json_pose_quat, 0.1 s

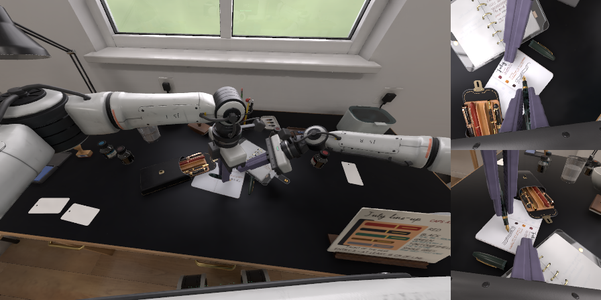R 467 -86 22, 8 79 -61, 100 -10 0, 0. L 417 -19 57, 0 4 -100, -92 -39 -1, 12. Base. Camera 148 -5 483, 67 -4 -74, -7 -100 0
{"right": {"position": [0.467, -0.086, 0.022], "rotation": [0.296, -0.664, -0.604, -0.326], "gripper": 0.000}, "left": {"position": [0.417, -0.019, 0.057], "rotation": [0.016, -0.832, 0.554, 0.013], "gripper": 0.012}, "base": [0.000, 0.000, 0.000]}

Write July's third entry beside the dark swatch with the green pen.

{"right": {"position": [0.468, -0.086, 0.021]}, "left": {"position": [0.410, -0.031, 0.055], "rotation": [0.011, -0.831, 0.556, 0.014], "gripper": 0.000}}
